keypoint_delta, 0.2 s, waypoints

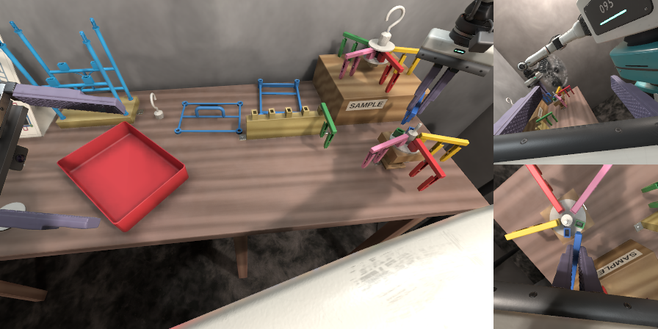R 435 377 469, 0 100 0, -81 0 59, 11. L -173 209 163, 100 7 -6, -9 40 -91, 128. Base. Head -20 53. Camera 533, 0 80 60, 100 0 0

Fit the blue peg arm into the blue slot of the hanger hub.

R515513493494500508509500492 L500500500 B500500500
